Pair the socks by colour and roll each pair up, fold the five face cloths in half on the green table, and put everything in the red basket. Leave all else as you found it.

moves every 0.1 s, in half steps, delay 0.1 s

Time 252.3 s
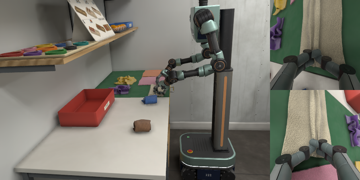C518 R543646722439565455424436512000t500493642i512498642m488509645e655587736 L535646666453568556576564487000t500508642i512503642m488491645e638586621

Ri500518503 Li500482503m500490501
Rm500504500 Lm500496501
Rt500492502 Lt500506502
Rt500492502 L504500499500500498500t500506502m500501500
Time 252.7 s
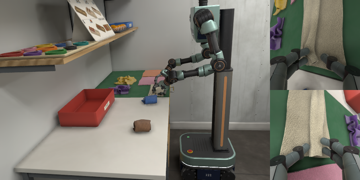C518 R543646722438565455424436512024t500480644i512520647m488522647e654587736 L534646666453568556576564487025t500520644i512480646m488477647e638586621

R504502499498500498500t500491502 L504500499501500496500t500507502
R504500499499500494500t500491502 L502500500499500494500t500507502
R504500499498500487500t500491502 L502498500498500489500t500507502
R504500499497500483500t500491502 L504498501499500486500t500508502
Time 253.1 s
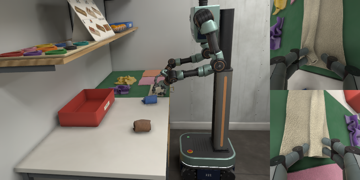C518 R543646722439565455424436512026t500479645i512522647m488522646e654587736 L534646666454568557577563487026t500521645i512479647m488477647e637587621

R504498501495500481500t500491502 L504496499497500481500
R504498501495500481500 L502496498498500479500
R506498499498500479500 L502496498498500479500
R506498499498500479500 L502498500498500479500
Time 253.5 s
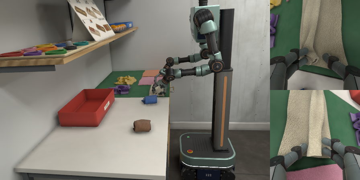C518 R543645722447571453416447514030t500476646i512522647m488522646e650588737 L535645666463575555584552486030t500525646i512479647m488477647e634588621

R504498501496500479500 L502498500498500479500
R504498501496500479500t500496501 L502496500497500481500t500502500
R502496502498500479500t500498501 L502496498495500481500t500501500
R504496503498500479500 L502496498496500479500t500499500
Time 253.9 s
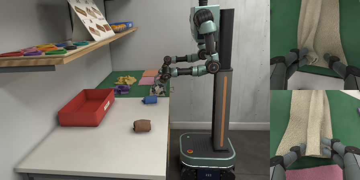C518 R544645722459577451409461515033t500472646i512522647m488522646e646589738 L535645666474580554591539486032t500527646i512478647m488477647e628589622

R504498503497500481500t500501500 L502498498498500479500t500497499i500501500m500502500
R504498501497500481500t500503499i500499500 L502498498497500481500t500493498i500504499m500504499
R504498501497500485500t500507498i500497499m500498500 L502498500499500486500t500497499i500499500m500501500
R502496500498498489500t500510497i500494498m500495499 L502498500497500491500
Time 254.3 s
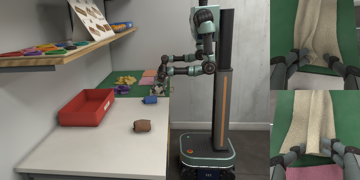C518 R544645722470581450405475516033t500472647i512522647m488522646e640590739 L536645665486585552596525485028t500525645i512480646m488478647e622590623

Rt500509497i500494498 L504498499499500496500m500499500
Ri500496499 Lm500499500
R502498500t500501500i500499500 L502498500
Rt500499501m500500501
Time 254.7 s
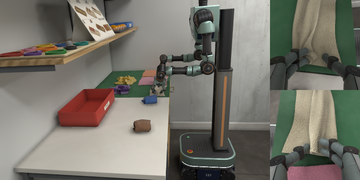C518 R545645722474582449403480516019t500482644i512517645m488519646e638590740 L536645665490586551597520485028t500523645i512479646m488478647e620590623

Rt500498501i500501501
Rt500498501m500501501
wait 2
L502498498500500498500
R506498499499500496500 L504498499501500496500
R511498498497500491500 L506498499499500492500
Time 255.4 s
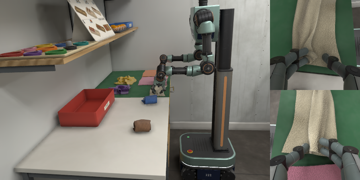C518 R545645722474582449403479515021t500480645i512517646m488519646e638590740 L536645665490586551597520485028t500523645i512478646m488478647e620590623

R514496499498500489500 L511496498500500488500
R521496498497500485500 L514494499500502486500
R523494498497500485500 L521496496501502484500
R525496496497500485500i500501501 L523496496500500486500
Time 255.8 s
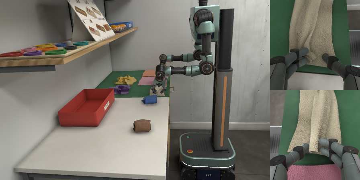C518 R547645722479583448402486516021t500480645i512517646m488519646e637590740 L537645665496586551598514485028t500523645i512478646m488477647e618590622

R527498497496500487500 L525498496500500488500
R529498495497500491500 L527498497499500492500m500501499
R527498495499500494500t500497501i500504500m500503500 L527498497499500494500
R527498495499500494500 L527498495499500494500m500502500
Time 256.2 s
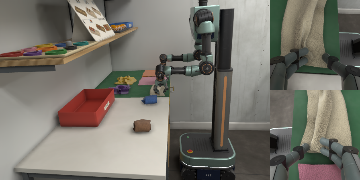C518 R553644721488583445401496516021t500480645i512518647m488519646e638590741 L543644664505586551599504484028t500523645i512478646m488477647e618590622

R525498496499500496500 L525498496
R516500499 L515500497500500498500
L506500499500500498500
hold
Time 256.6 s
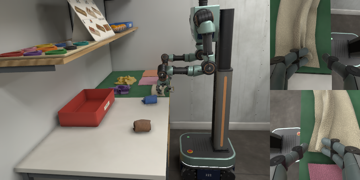C518 R557644720491583445401500516027t500477646i512521647m488522647e641590740 L547644664507586551599501484028t500523645i512478646m488478647e621590621

R500498500
Rt500496500i500504500m500504500 Lt500504500i500495500m500496499
R502492500t500492500i500508500m500508500 L502492500t500508500i500490500m500491499
R502484500 L502484498i500489500m500490499
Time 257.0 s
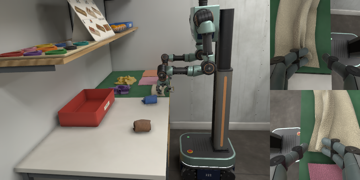C518 R557644721491583445401500516029t500477646i512522647m488522647e641590740 L547644664508586551599500484029t500524645i512477646m488478647e621590621

R501474504500500498500 L499474496i500493500m500494500
R499464508 L495464493i500499500
R493462515 L488462490m500500501
R490464521 L484464487i500502500
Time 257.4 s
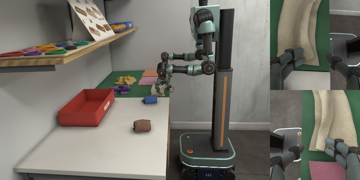C518 R557639721491583445401500516043t500470646i512529647m488529647e641590741 L547639663508586551599500484045t500531645i512468646m488469646e620590620

R488468524 L478468484
R487472526 L477470484m500501500
R490480521 L482480487
R494488513 L492488490
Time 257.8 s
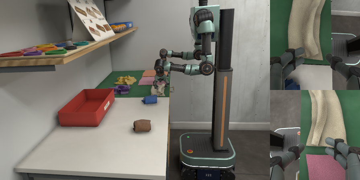C518 R555633726491583445401500516043t500469646i512530647m488530647e638590747 L542633660508586551599500484044t500531645i512470646m488469647e615590615

L497494495
L500496498
R502498500
hold
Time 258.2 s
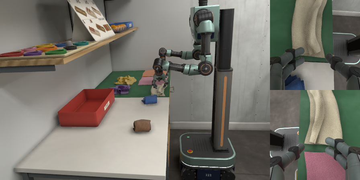C518 R553631728491583445401500516043t500469646i512530647m488530647e637590749 L541631658508586551599500484044t500531645i512470646m488470647e614589614

R502496500 L502498500
R502488500e498490502 L502488500e500490502
R502472500e498472502 L502472500e500474502
R502458500e498460502 L502458500e498460502
R502452498e498456502 L502452500e498456500
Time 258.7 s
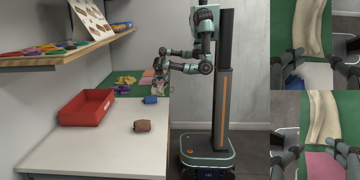C518 R553629728491583445401501516043t500469646i512530647m488530647e637588749 L541628658508586551599500484044t500531645i512470646m488470647e614587613

R502456498e498458500 L502456500e498458500
R502466500e498462500 L502466498e500462502
R502484500 L502484498
hold
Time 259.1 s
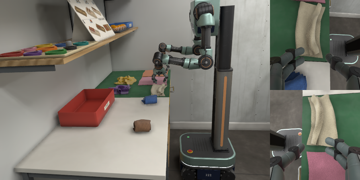C518 R554620728491583445401500516043t500469646i512530647m488530647e637579749 L541620658508586551599500484044t500531645i512470646m488470647e614578613

hold
hold
hold
R498500498499500496500t500501500i500499500 L497500504498500498500t500497500i500503500m500503500
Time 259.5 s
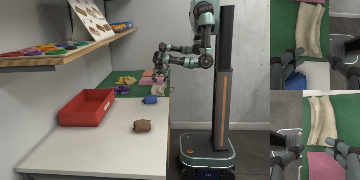C518 R554619728491583445401500516043t500469646i512530647m488530647e637578749 L541619658508586551599500484044t500531645i512470646m488470647e614578613

R497504493499500492500t500505499i500496499m500496499 L492506509495500491500t500495499i500504499m500505499
R492512488501502482500t500502500i500497500m500497500 L483514517491498482500t500498500i500503500m500503500
R488520486503504474500t500506498i500495499m500495499 L476520522486496477500t500494499i500505499m500505499
R487524483503504470500t500499500i500500501m500499500 L475522524485494473500t500487497i500510498m500510498
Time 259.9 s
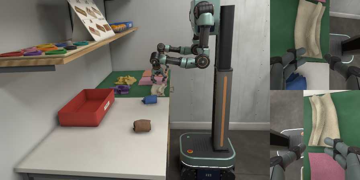C518 R552621726498584445402510517038t500472645i512527646m488527646e633578747 L538622661515587547598491485037t500528645i512473646m488473646e609578618

R489524484503504470500t500499500i500501500 L480524523485494473500t500501501i500499501m500499501
R493524484503504472500m500501501 L487524518485494473500m500496501
R494526487505504472500 L491524515485494473500
R496528487507504471500 L496528513484496477500i500498500
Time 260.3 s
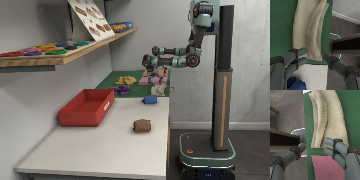C518 R550627723515583447407530520038t500472645i512527646m488527646e621578742 L534627665531587539595469492035t500526645i512474647m488474647e596577629

R496532487509502471500 L500532512480498476500m500499500
R496538487513498472500 L502536513480500478500
R496540489515498474500 L500536510480500478500
R497534491512498478500 L501532506481500482500
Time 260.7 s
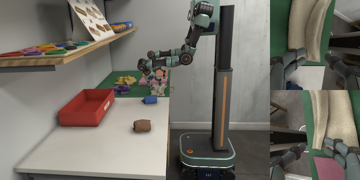C518 R549635721533582453415548524038t500472645i512527646m488527647e610575739 L534635667546585527588453498038t500528646i512473647m488473647e586573636

R501528494509498481500 L501526504484500487500
R501518496508498489500 L502518502489500492500
R502510498505500495500 L502510500495500495500
hold
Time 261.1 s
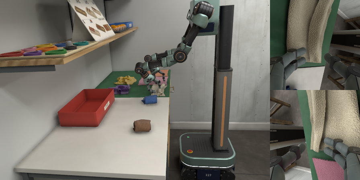C518 R549640720543580459421556526038t500472645i512527646m488527647e601572738 L534640668554582519583444504038t500528646i512473647m488473647e578569640

hold
L504498501
hold
hold
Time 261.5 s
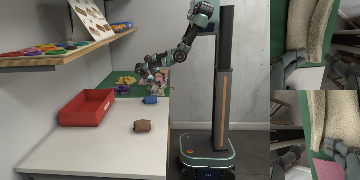C518 R549641720543580459421556527038t500472645i512527646m488527647e601572738 L535640668554582519583444504038t500528646i512473647m488473647e577568640

R502500500502504498500 L504500501500502502500
R502500502507508497500 L506502501497502504500
R506500503509512495500 L508504499497504506500
R508500501511516494500 L508506499499504508500
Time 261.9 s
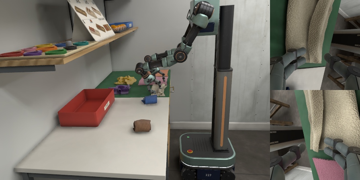C518 R549641720543581459423556530038t500472645i512527646m488527647e601572738 L535641668554582518583445503038t500528646i512473647m488473647e578569640

R510502500513518494500 L508508501499504508500
R511504498511518496500 L506506501497504506500
R513504496507510497500 L500504502497504504500
R515504495 L494504501500502502500
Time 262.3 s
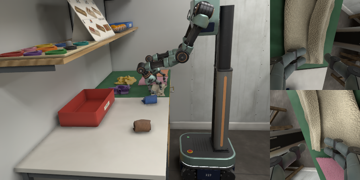C518 R551642720541582461430556545038t500472645i512527646m488527647e603573737 L536643668550585514586449502038t500528646i512473647m488473647e581570642

R518504493 L487504502
R516502491500500500500 L486500501
R514500492 L484498501
R514498492 L483498503
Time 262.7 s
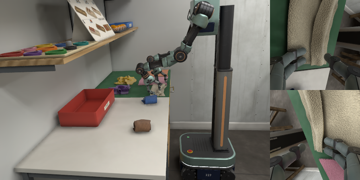C518 R554643719541583461431556545038t500472645i512527646m488527647e606574735 L533643669550586514586450501037t500528646i512473647m488473646e578568642

R511498494 L483498503
R509498494 L483498503
R509500495 L483498503
R509500495 L485498503
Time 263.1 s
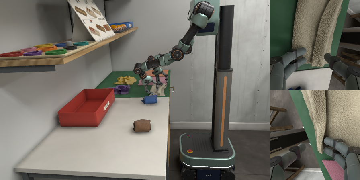C518 R556643717541582461431556545038t500472645i512527646m488527647e608574734 L529644669550586514586450501037t500528646i512473646m488474646e573565642

L489498502
R504498499 L494498501i500499500m500498500
L498498500
hold
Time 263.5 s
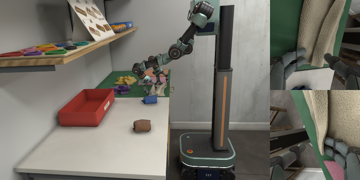C518 R557643717541582461431556545038t500472645i512527646m488527647e610575733 L527644670550586514586450501037t500528646i512474646m488474646e569563643

Lm500498501
hold
Li500499501
R502496500498502502500 L504492499500498500500
R502494500497506504500 L506486499500494500500m500499500
R506492501495512505500 L514484499500490502500
R510492500491514506500 L523484496500488502500m500501500
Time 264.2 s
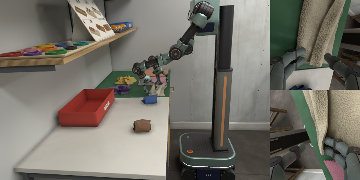C518 R556643717539582459431556546038t500472645i512527646m488527647e611575734 L527642670549586515586450503038t500528646i512473647m488472647e571564642

R513492498491514506500 L529488495
R515494495495514507500 L531496495
R516496493495516507500 L533502498502496498500
R516498493495516505500 L531504495502492498500
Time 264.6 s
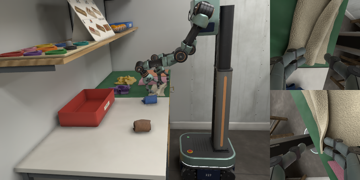C518 R558641716531582452433555550038t500472645i512527646m488527647e618577735 L532640669547586518587451508038t500528646i512472647m488473647e579569641

R516498493495514505500 L532502493502490500500
R516498493493514505500 L532502493502488500500
R515498495495510505500 L534502494504486501500
R513498496497508506500 L531500495504488501500
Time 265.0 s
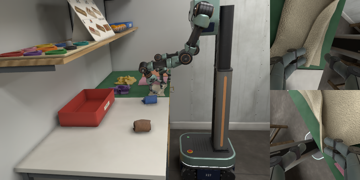C518 R561641715522581445437554555038t500472645i512527646m488527647e626578736 L538641668546586522586450513038t500528646i512472647m488473647e587573639

R511498494497506504500 L532500493502490500500
R511500496497504504500 L531500495502492500500
R511500496497504504500 L533500496502492500500
R513500496497504504500 L533500496502492500500
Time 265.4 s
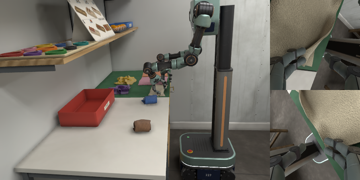C518 R563641714517580443438554557038t500472645i512527646m488527647e630578736 L545642667544586528585451519038t500528646i512472647m488473647e596576636

R513500496 L534500494502492500500
R511498496497502504500 L532500493502492500500
R511498496497504504500 L532498493502494500500
R511500496 L529498495502494500500
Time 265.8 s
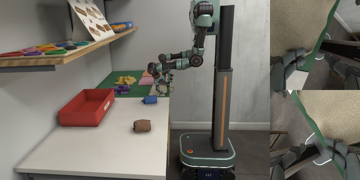C518 R565641713515580442438553557038t500472645i512527646m488527647e634578736 L550642666542585531584451522038t500528646i512472647m488473647e604578634

R509500497500502502500 L523500496502496498500
L517500497
R504498501 L508498499500498500500
R502498500
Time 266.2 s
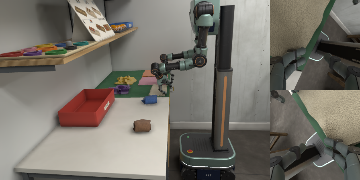C518 R567641712512579440438553558038t500472645i512527646m488527647e637578735 L556642665541585534583450525038t500528646i512472647m488473647e609578632

hold
hold
R502494500500498500500t500499500i500501500m500501500 L500494498502500502500t500501500m500499500
R500490500502494502500 L500490498506500503500
R498482502503488507500 L499484496509500506500
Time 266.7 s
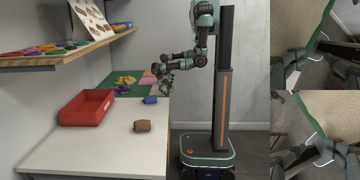C518 R567641712512579440438553558038t500472645i512527646m488527647e637578735 L556641665540585534583451525038t500528646i512472647m488473647e610578632

R498476502505482509500 L497476495510500510500
R495472505506476509500 L493472493514500513500
R488472512508474510500 L489472494514502513500
R469474525510474514500 L470474499507510516500
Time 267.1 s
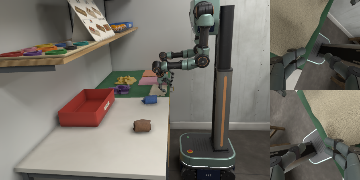C518 R566637713515582445428547551040t500471645i512528646m488528647e635578733 L555637664535584541586454522039t500529646i512472647m488472647e613578628

R449476538509476516500 L448476505501518518500
R434482549510478514500 L433480510497520516500
R428486552508482512500 L429484512496518513500
R422488549508484512500 L425486513496516513500
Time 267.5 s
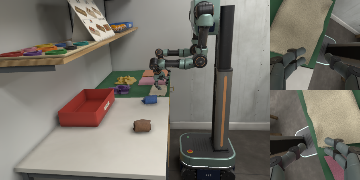C518 R556632721515587453416536540040t500471645i512528646m488528647e626578736 L545633665529587540593464511039t500529646i512472647m488472647e606578629

R421490543508484512500 L425488513496516513500
R416492536510484512500 L422492515493518515500
R416496528514484513500 L420496516491518517500
R413500519518484513500 L417500522487516518500
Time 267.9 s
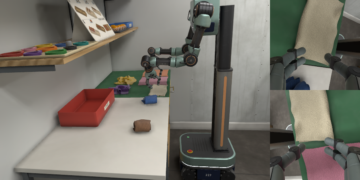C518 R541631730514590460410528532040t500471645i512528646m488528647e610575742 L530631667526590534596472502039t500529646i512472647m488472647e592575635

R408504512522484514500 L414504525482516519500
R410510504524484512500 L415510530480516521500
R413514497526484513500 L417512530480514521500
R428514493522488512500 L430514526483512517500
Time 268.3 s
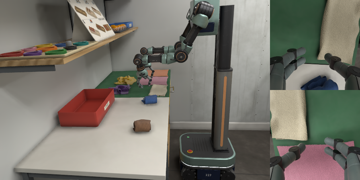C518 R522632734510596473404517524040t500471645i512528646m488528647e593568740 L512632672518596522598483492039t500529646i512472647m488472647e578568643

R443512490517490509500 L447512521487510514500
R463508489511494506500 L467508514492506511500
R479504492507496505500 L482504511495504507500
hold
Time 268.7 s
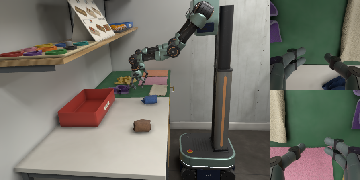C518 R506635732505599488402507517040t500471645i512528646m488528647e581560737 L497635677508599509599493484039t500529646i512472647m488472647e567560649

R500498498 L500498500
hold
L502498498
hold
